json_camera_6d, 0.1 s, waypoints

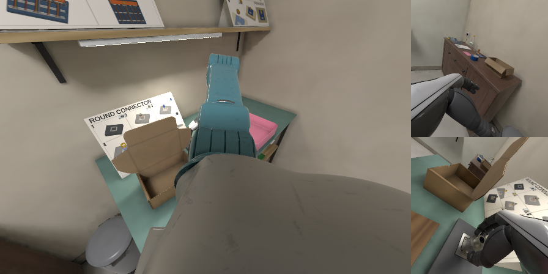R -52 7 781, -1 77 64, -92 24 -30, 37, tips 15 21 124, 24 73 126, 6 73 126. L -350 483 70, -31 -10 94, 90 -36 26, 96, tips 15 12 123, 21 -106 124, 4 -106 125. Base. Head -86 39. Camera 563, 0 -77 -63
{"right": {"position": [-0.052, 0.007, 0.781], "rotation": [0.389, 0.587, -0.709, -0.921, 0.244, -0.303], "gripper": 0.037, "thumb": [0.015, 0.021, 0.124], "index": [0.024, 0.073, 0.126], "middle": [0.006, 0.073, 0.126]}, "left": {"position": [-0.350, 0.483, 0.070], "rotation": [-0.312, -0.929, -0.201, 0.897, -0.358, 0.261], "gripper": 0.096, "thumb": [0.015, 0.012, 0.123], "index": [0.021, -0.106, 0.124], "middle": [0.004, -0.106, 0.125]}, "base": [0.000, 0.000, 0.000], "head": [-1.493, 0.687]}

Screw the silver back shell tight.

{"right": {"position": [-0.052, 0.008, 0.781], "rotation": [0.944, 0.208, -0.255, -0.329, 0.599, -0.730], "gripper": 0.038, "thumb": [0.014, 0.021, 0.124], "index": [0.024, 0.073, 0.126], "middle": [0.006, 0.073, 0.126]}, "left": {"position": [-0.349, 0.484, 0.070], "rotation": [-0.312, -0.929, -0.201, 0.897, -0.358, 0.261], "gripper": 0.096, "thumb": [0.015, 0.012, 0.123], "index": [0.021, -0.106, 0.124], "middle": [0.004, -0.106, 0.125]}, "base": [0.000, 0.000, 0.000], "head": [-1.493, 0.687]}
